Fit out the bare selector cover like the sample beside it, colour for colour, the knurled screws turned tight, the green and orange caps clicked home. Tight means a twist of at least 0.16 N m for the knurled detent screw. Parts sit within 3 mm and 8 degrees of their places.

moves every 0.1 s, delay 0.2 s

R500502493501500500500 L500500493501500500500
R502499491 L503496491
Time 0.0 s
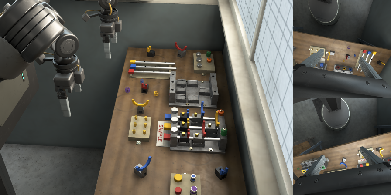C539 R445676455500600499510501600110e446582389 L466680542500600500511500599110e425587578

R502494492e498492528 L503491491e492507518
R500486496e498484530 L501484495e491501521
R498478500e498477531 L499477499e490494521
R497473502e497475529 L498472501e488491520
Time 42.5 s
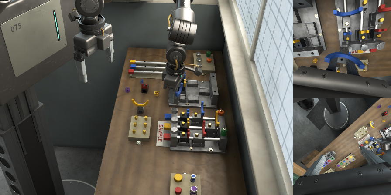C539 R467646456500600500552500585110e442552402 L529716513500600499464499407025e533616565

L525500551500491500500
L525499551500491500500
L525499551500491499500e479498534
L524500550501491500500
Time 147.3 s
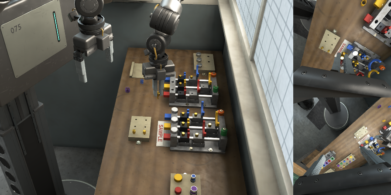C539 R467645456500600500552500585110e441552402 L515706507502599489596501529010e533616568

L545500538501469499500e482498533
L545500539501468498500e483500529
L545500539500468498500
L545499539500469498500
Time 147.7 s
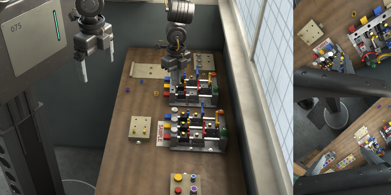C539 R467645456500600500552500585110e441552402 L533706523506600492574501567010e525615584

L545501539500469498500
L544503538500469498500
L540513533500472498500
L532529526500478498500
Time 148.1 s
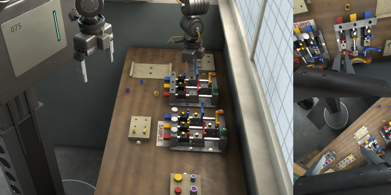C539 R467645456500600500552500585110e441552402 L551706540510599496538500592010e519616593

L520539517500486498500e505511493
L509540507e506511491
L502529500
L498515499
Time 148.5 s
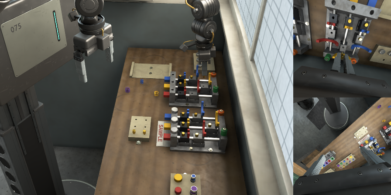C539 R467645456500600500552500585110e441552402 L563713551512599499508500600010e519619592

hold
hold
hold
L500505499
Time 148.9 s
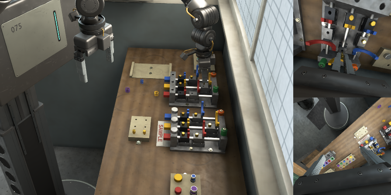C539 R467645456500600500552500585110e441552402 L564723552514599499506500600010e520622590

L500510499
L499513499
L499511499
L499510500
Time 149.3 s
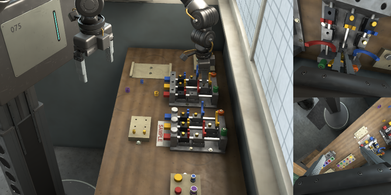C539 R467645456500600500552500585110e441552402 L564725552513599499506500600010e521622590

L499509500
L500506500
hold
hold
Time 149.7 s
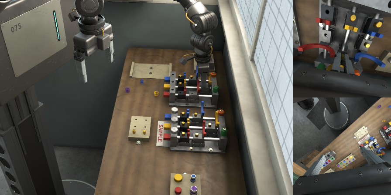C539 R467645456500600500552500585110e441552402 L564729552513599499506500600010e521624588

L500501499500500500513
hold
hold
hold
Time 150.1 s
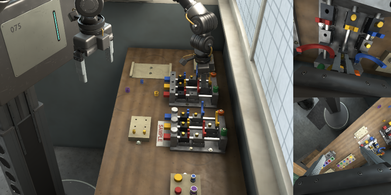C539 R467645456500600500552500585110e441552402 L564730552514599499506500600013e521625588

L500498500
L500487500
L499474499
L495460496501502500500
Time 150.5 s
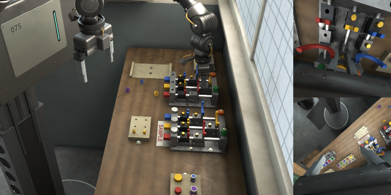C539 R467646456500600500552500585110e441552402 L564729551514599499506500600023e521625588

L488456491501506501500
L476464479502514501500e499485503
L465479470503521502500e505489495
L459491464503524502500e509494487
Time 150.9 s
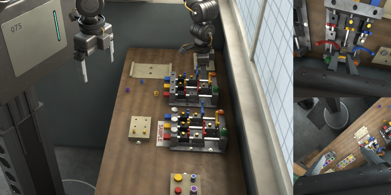C539 R467645456500600500552500585110e441552402 L562716550514599499509499600023e519620592

L457497463503525503500
L457500464503526503500
L457500463503526503500
L456500463503526502500
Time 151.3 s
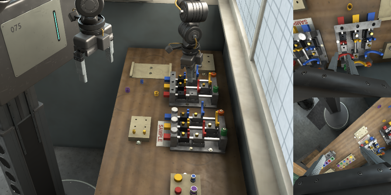C539 R467645456500600500552500585110e441552402 L546711535511599499543496590023e522617588

L457500463502525502500e519498461
L457500463502525503500
L457499462501526503500
L457500463501526503500
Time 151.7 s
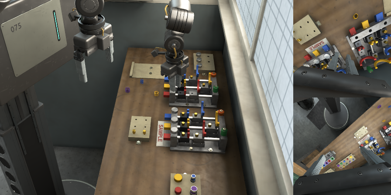C539 R467645456500600500552500585110e441552402 L531711521508600500569494572023e529617576

L457500464501525503500e515500440
L457500464501525503500e512493432
L457500463501525502503e507494427
L458504463501525502500e501504429
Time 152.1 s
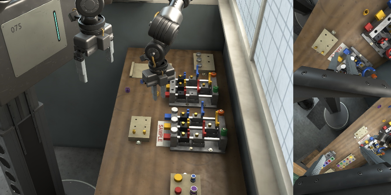C539 R467646456500600500552500585110e441552402 L512711504504600500592496539023e537617554

L459514466501524503500e495516434
L467526472500520503500
L475537479500515502500
L485540489500508501500
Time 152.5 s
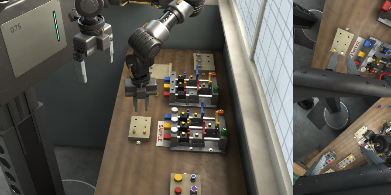C539 R466646456500600500552500585110e441552402 L497713491502600500600498509026e538618526

L493534496
L499520500499501500500
L500507500
hold
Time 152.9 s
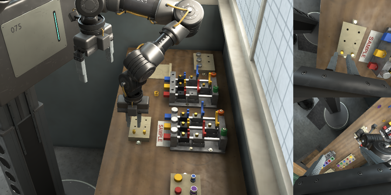C539 R467645456500600500552500585110e441552402 L491728485500600501600500495026e535633516

hold
hold
L500508499500500500497
L499516499
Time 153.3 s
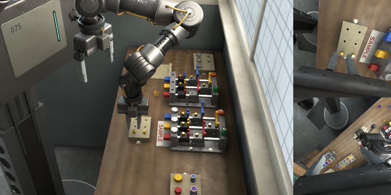C539 R467645456500600500552500585110e441552402 L490730485500600500600500494026e535635517

L499518500
L500512500
L500506500
L499503500500500500476
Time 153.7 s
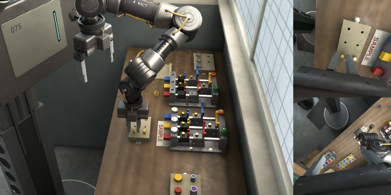C539 R467645456500600500552500585110e441552402 L490735485500600500600500494023e534639517

hold
hold
hold
L500498500
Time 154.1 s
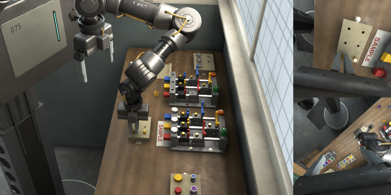C539 R467645456500600500552500585110e441552402 L490736485500600500600500494011e534640517

L501485500
L503471502500502500500
L510460511500509500500e508462510
L519458522501518500500
L530468533501527500500
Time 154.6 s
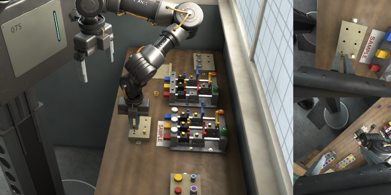C539 R467646456500600500552500585110e441552402 L491729485500600500600500492010e535636517

L537482540500533500500
L541494545500537501500
L541499545500538500500
L540500544500538500500
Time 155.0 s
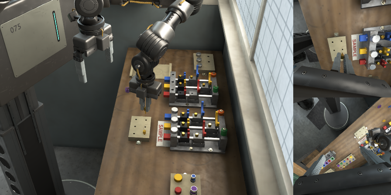C539 R467646456500600500552500585110e441552402 L503717499500600500589500454010e538622536

L540499543500538500500e484491565
L540499543500538500500e480492558
L541500544500539499500e479493553
L541500545500539499500e478495546
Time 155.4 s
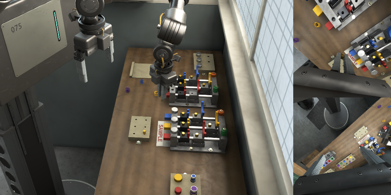C539 R467645456500600500552500585110e441552402 L519717518499600500554501416010e533620566

L539503543500537500500e480496536
L530511533500529500500
L519519520500518500500
L508516509500509499500
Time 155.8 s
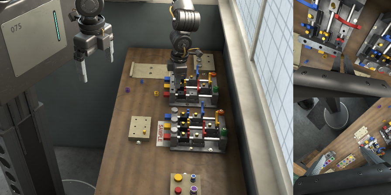C539 R467646456500600500552500585110e441552402 L533718534500600500511500401010e524618585

hold
L500500499
hold
hold
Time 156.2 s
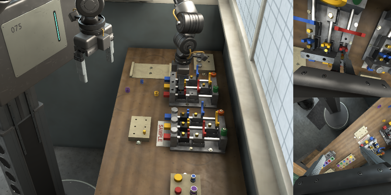C539 R467646456500600500552500585110e441552402 L538723539500600500495500400010e522620587

L499504500501501501500
L499509499
L499512499
L500511499
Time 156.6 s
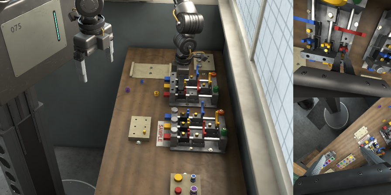C539 R467645456500600500552500585110e441552402 L538724539499600500494500400010e523620587

L499510500
L500509500
L500506500
hold
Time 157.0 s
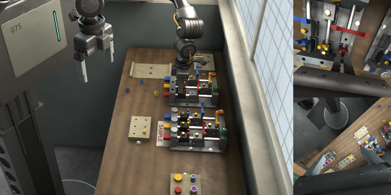C539 R467645456500600500552500585110e441552402 L538729539499600501494501400010e524622585

hold
L499500500500500500513
hold
hold
hold
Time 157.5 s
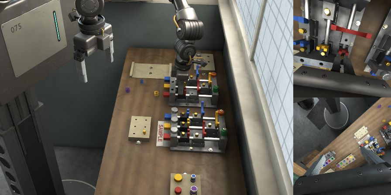C539 R467645456500600500552500585110e441552402 L538730539499600501494501400010e524623584

L500497499
L499487498
L497475495
L488471483500500499500
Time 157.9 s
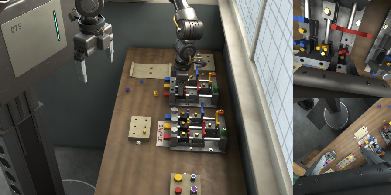C539 R467645456500600500552500585110e441552402 L538730539499600501494501400023e524623584

L478474470500500498500
L471484460500500497500e516495471
L469493455500500496500e521498459
L468500453500500497500e523501448
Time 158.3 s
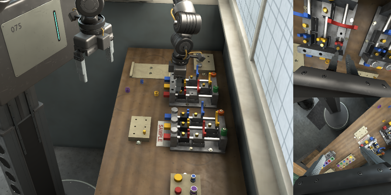C539 R467645456500600500552500585110e441552402 L533720533501600500494500400023e525619584

L467501454499500497500e520502441
L466501454499500497500e518505435
L466499454499500496500
L467499454500500497500
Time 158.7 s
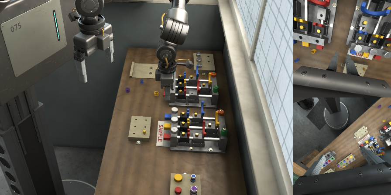C539 R467645456500600500552500585110e442551402 L521718514506600500494501400023e534619564

L467500455500499497503
L469509457500499497500
L472518461500500497500
L481526474500500498500e490524455
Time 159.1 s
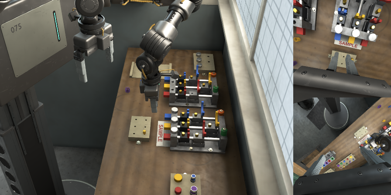C539 R467645456500600500552500585110e441552402 L509718496511599500494500400023e539622534

L490528487e492524478
L497520497e497516496
L500508500499500500500e499506501
hold
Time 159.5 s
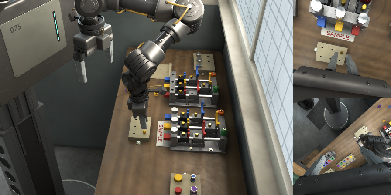C539 R467645456500600500552500585110e441552402 L501726484514599500494501400026e535630514

hold
L499499500
L499504500500500500497
L500513501
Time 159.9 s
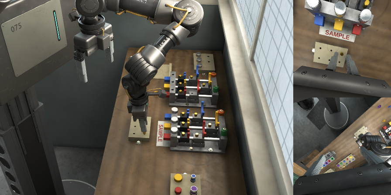C539 R467646456500600500552500585110e441552402 L501729484514599499494500400026e535632514

L501518501
L501516501
L500509500
L499504500
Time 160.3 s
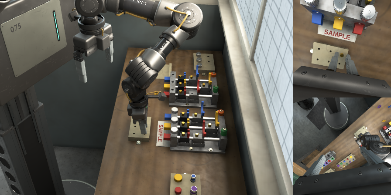C539 R467645456500600500552500585110e441552402 L501734484514599500494500400023e535636515

hold
hold
L500500500500500500476
hold
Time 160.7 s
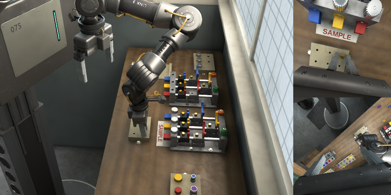C539 R467645456500600500552500585110e441552402 L501736484514599500494500400023e534638515

hold
hold
hold
hold
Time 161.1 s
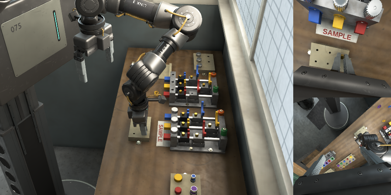C539 R467645456500600500552500585110e441552402 L501736484514599500494500400011e534638515

L500492500
L500479500
L503464502
L507453507
L516454516
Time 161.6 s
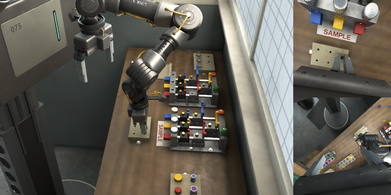C539 R467646456500600500552500585110e441552402 L501733484514599499494500400010e535635515

L526464527e511463546
L535477536500500500500e508475566
Re500500499 L539490541e502486575
L541497543e497493577
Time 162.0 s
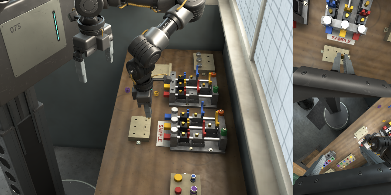C539 R466646456500600500552500585110e441552402 L505717488514599499494500400010e538620525

L540500542
L540500541
L540500541
L540500541
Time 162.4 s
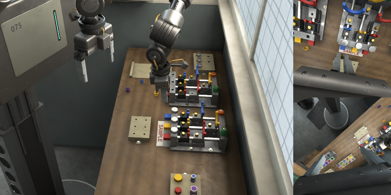C539 R467645456500600500552500585110e442552402 L520713505514599499494500400010e536616555

L540500542
L540503541
L539509539e484502530
L531517532
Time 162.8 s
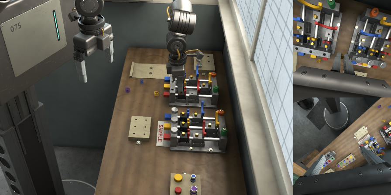C539 R467645456500600500552500585110e442552402 L538713525514599499494500400010e528616578

L519525519
L507524508
L502513502
L500503499
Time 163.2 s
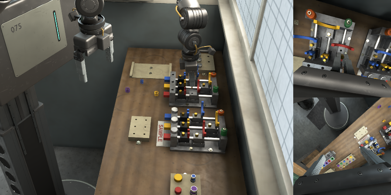C539 R467645456500600500552500585110e441552402 L549718537514599499494500400010e523618587

hold
hold
L499505500
L499510499500500501500
